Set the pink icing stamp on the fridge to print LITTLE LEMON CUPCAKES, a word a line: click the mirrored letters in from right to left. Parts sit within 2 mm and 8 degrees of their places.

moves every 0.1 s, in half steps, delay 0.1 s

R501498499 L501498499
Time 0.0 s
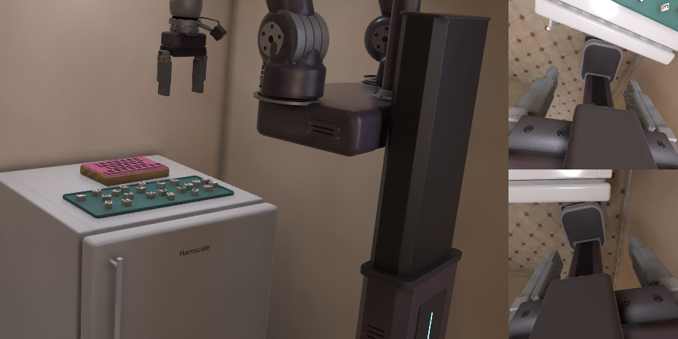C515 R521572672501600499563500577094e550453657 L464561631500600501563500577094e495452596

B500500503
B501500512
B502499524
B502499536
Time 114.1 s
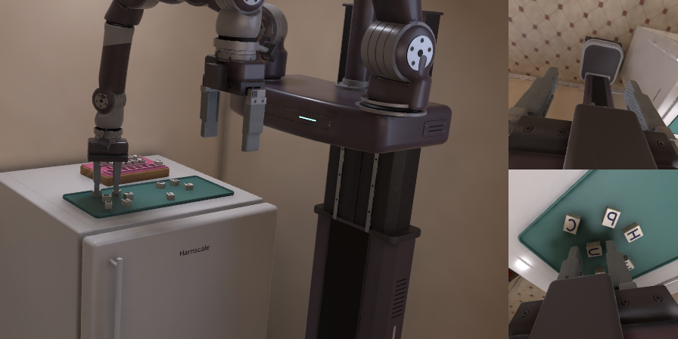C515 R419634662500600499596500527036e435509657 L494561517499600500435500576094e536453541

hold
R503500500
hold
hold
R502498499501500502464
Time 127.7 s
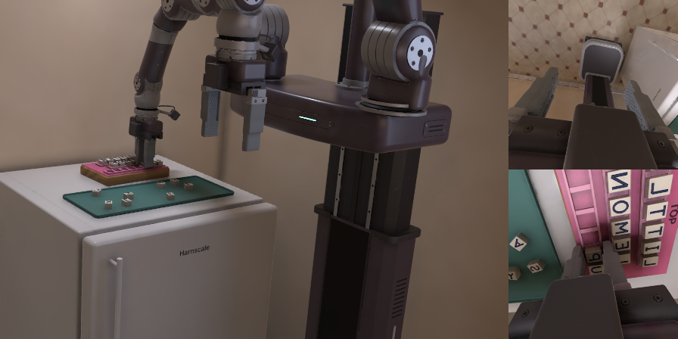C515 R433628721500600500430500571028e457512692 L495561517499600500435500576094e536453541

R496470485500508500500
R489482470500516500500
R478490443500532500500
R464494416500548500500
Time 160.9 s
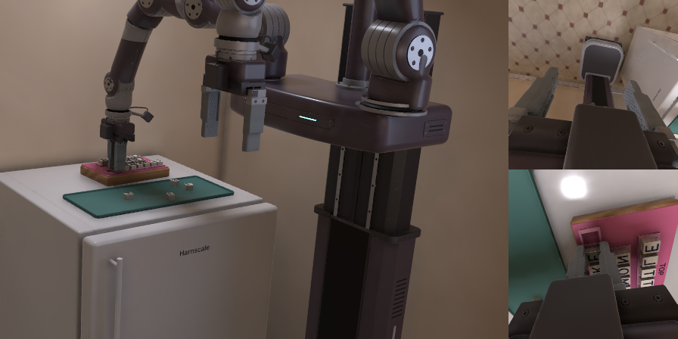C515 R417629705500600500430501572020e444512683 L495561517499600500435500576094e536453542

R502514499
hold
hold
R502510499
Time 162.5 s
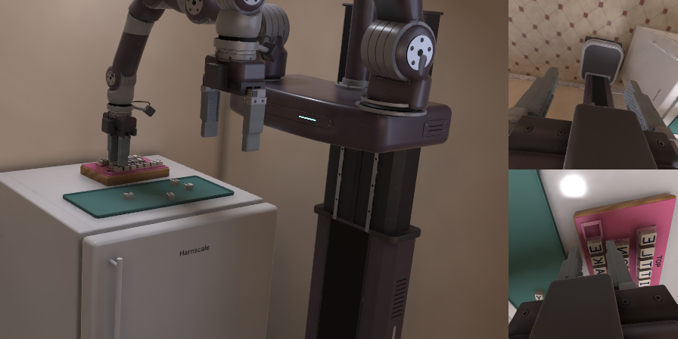C515 R420624705500600500430500571036e446506683 L494561517499600500435500576094e536453542

R588494501500490500500
R612500503500488500500
R625504503500486500500
R617508502499486498500
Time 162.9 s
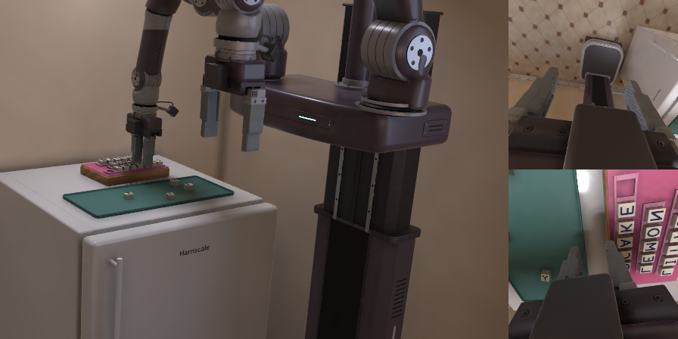C515 R444624706499600500423499564036e455500690 L495561517499600500435500576094e536453542

R595508501500488497500
R566508499500492497500
R540506499500496500500
R518504501500498500500
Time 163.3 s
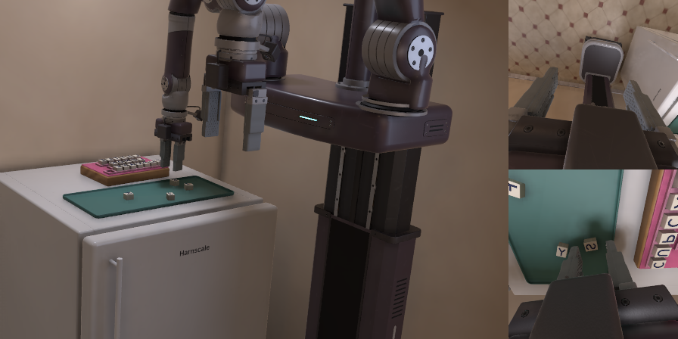C515 R456626706500600500420500560036e463500695 L495561517499600500435500576094e536453542

hold
hold
hold
R502512499
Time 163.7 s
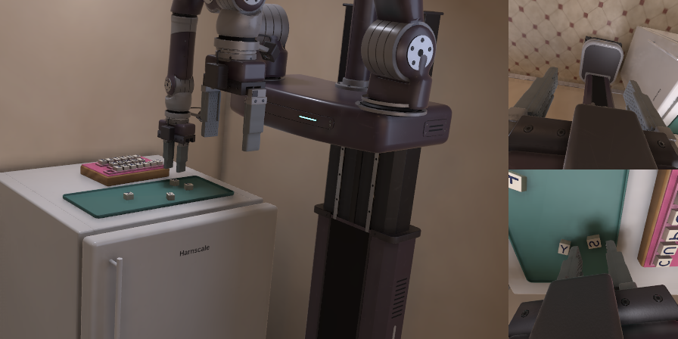C515 R456626706500600500420500560036e463500696 L495561517499600500435500576094e536453542

R502526499
R502536499
R501536502
R502528499
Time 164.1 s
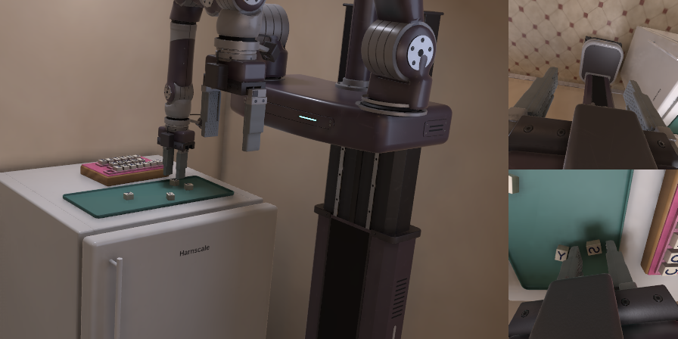C515 R456633706500600500420500560036e462507697 L495561517499600500435500576094e536453542

R502516499
R502506499
hold
hold
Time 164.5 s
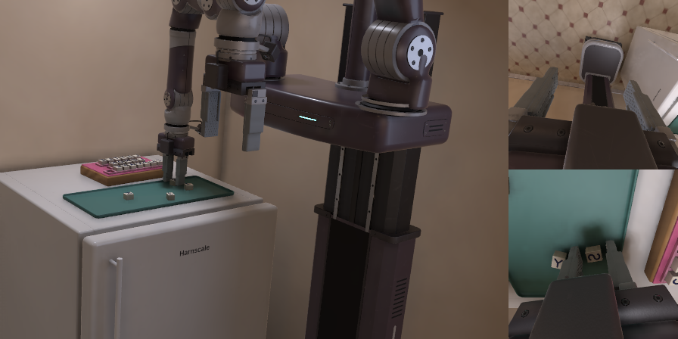C515 R456636706500600500420500560036e462509697 L495561517499600500435500576094e536453542

hold
R500498500500500500464
hold
R502498499
hold
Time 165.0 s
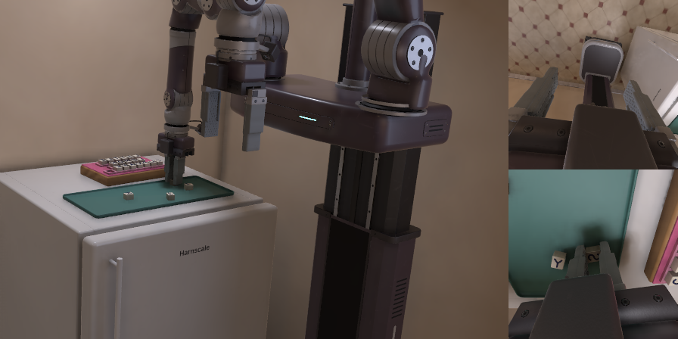C515 R456636706500600500420500560020e462509697 L495561517499600500435500576094e536453542

R502486499
R502466499
R496452498500502500500
R486448496
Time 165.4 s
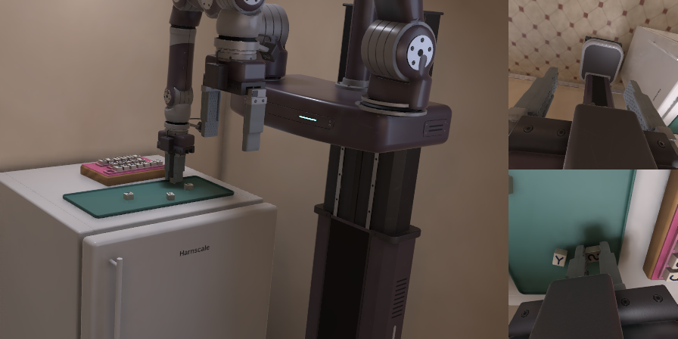C515 R456631706500600500420500560020e462504696 L495561517499600500435500576094e536453542

R465456495500504500500
R441468493500506500500
R418480491500508500500
R403488488498510501500
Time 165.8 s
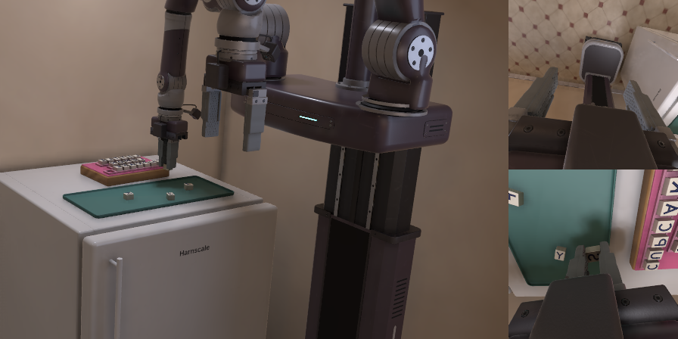C515 R447624705500600500422500563020e457498690 L495561517499600500435500576094e536453542

R396494488498510501500
R393498488500510503500
R402502489501510502500
R417502489501510502500
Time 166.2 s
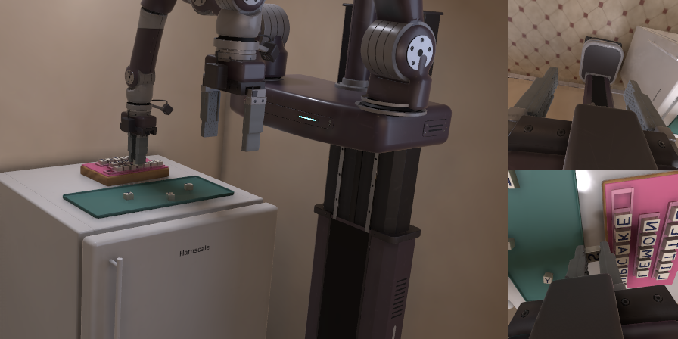C515 R423623703501600500427500569020e446503683 L495561517499600500435500576094e536453542

R438502493
R461502496500504503500
R480502498
R493498498
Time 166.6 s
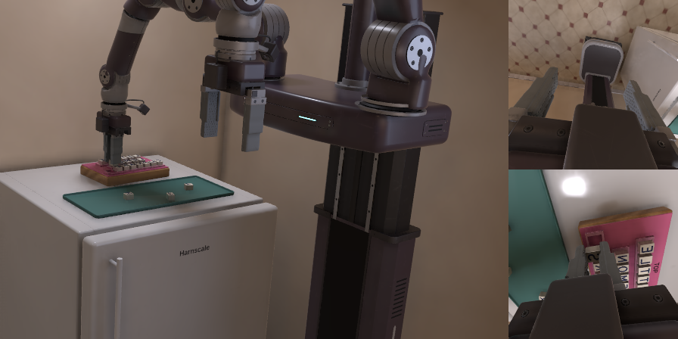C515 R414624702500600500430500571020e443507679 L494561517499600500435500576094e536453542

hold
hold
R503498500
R503504500
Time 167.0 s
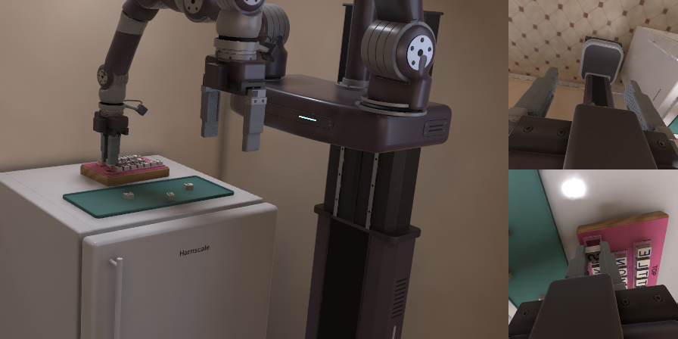C515 R413624701500600500430500571020e443507679 L495561517499600500435500576094e536453542

R502512499500498500500
R503516498
R502516499
R503512500
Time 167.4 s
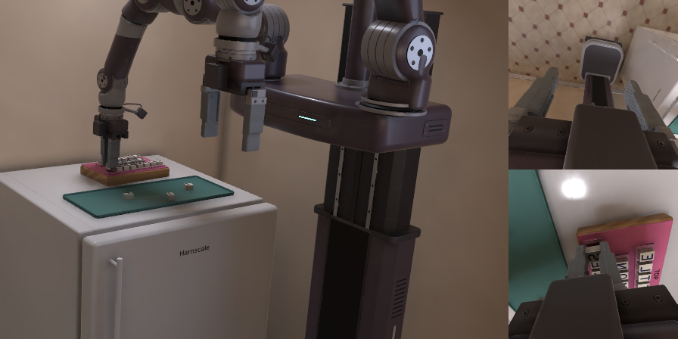C515 R413627701500600500429500571020e442510680 L495561517499600500435500576094e536453542

R503508500
R503506500
R502504499
R502502499
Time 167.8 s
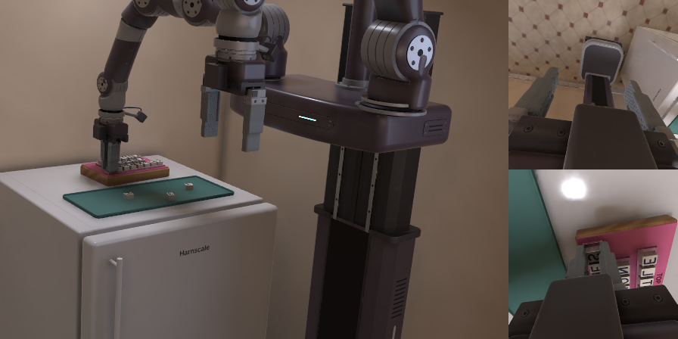C515 R413629701500600500429500571020e442512680 L495561517499600500435500576094e536453542

hold
hold
R503504500
R503510500
R502512499
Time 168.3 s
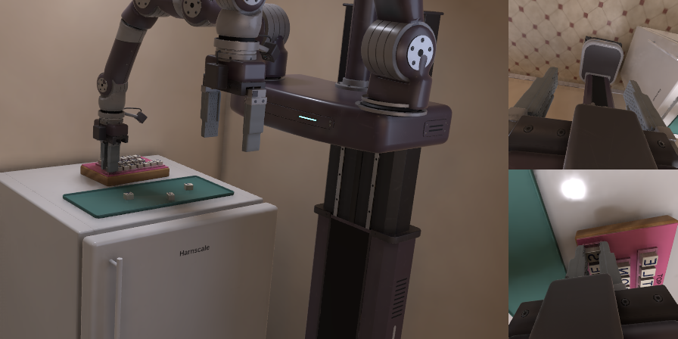C515 R413629701500600500429500571020e442512680 L495561517499600500435500576094e536453542

R502514499
R502516499
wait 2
R502512499
R502506499
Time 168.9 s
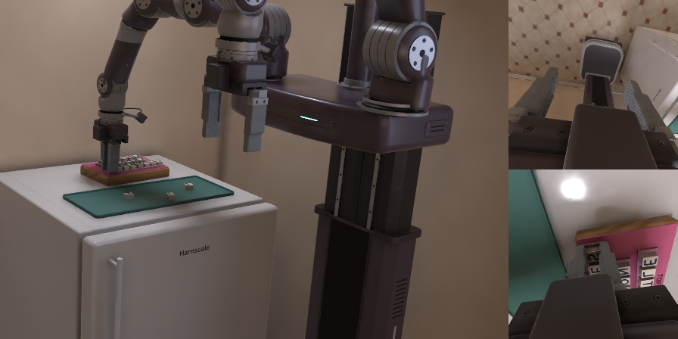C515 R413629701500600500429500571020e442513680 L495561517499600500435500576094e536453542

R502504499
R502500499500500500510
R502500499500500500508
hold
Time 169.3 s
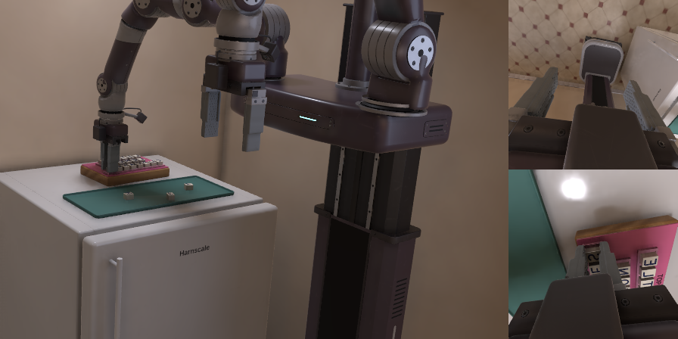C515 R413630701500600500429500571030e442512680 L494561517499600500435500576094e536453542

hold
R504494499
R504478499
R504464499500502500540
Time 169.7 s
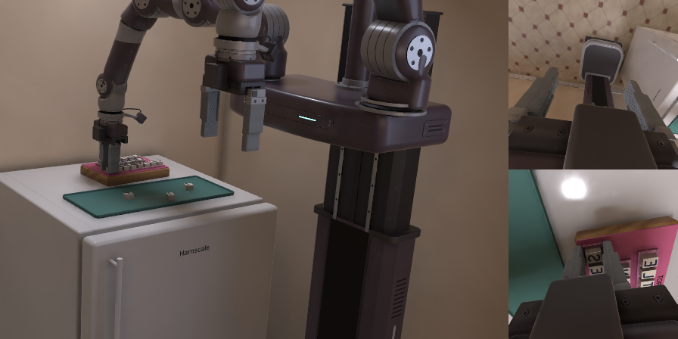C515 R413629701500600500429500571028e442511680 L495561517499600500435500576094e536453542

R507464502500510500540
R515470503500522500540
R528462506498544501533
R540448509498564501500
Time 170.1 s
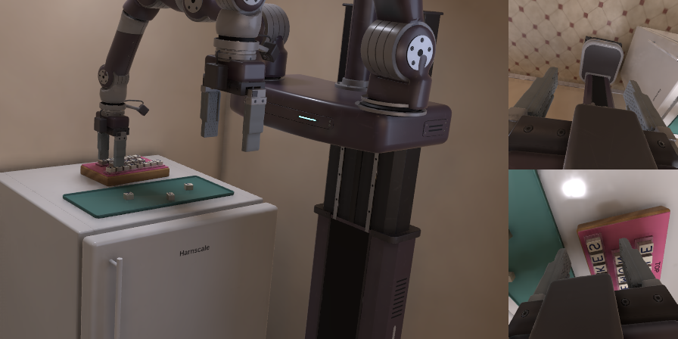C515 R415622702500600500438500578084e444503680 L494561517499600500435500576094e536453542

R551434513500582500500
R560426514500594500500
R562422514499600498500
R560422514497600500500
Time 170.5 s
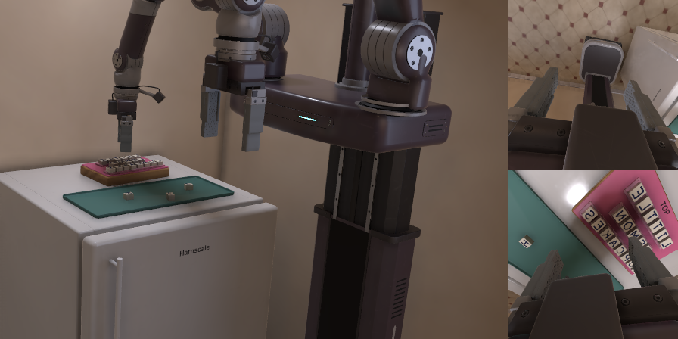C515 R425609704499600501493499600093e452488681 L495561517499600500435500576094e536453542

R551432513500588500500
R544444511500572500500
R532462508499550498500
R521476504499530498500
